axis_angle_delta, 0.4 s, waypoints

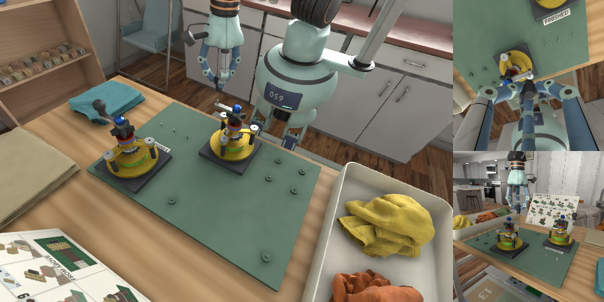R 372 -110 253, 1 0 -100, -78 -63 -1, 22, tips 0 -18 146, 18 11 146, -16 9 146. Base. Camera 821 136 553, -60 -27 -75, -49 87 8

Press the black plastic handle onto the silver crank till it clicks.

position: 0.0 0.0 -0.4; rotation: -0.98 -0.03 0.18 0.1; gripper: 0.8; thumb: 0.0 1.3 -0.6; index: -1.6 -0.9 -0.9; middle: 1.5 -0.9 -0.8
base: 0.0 0.0 0.0
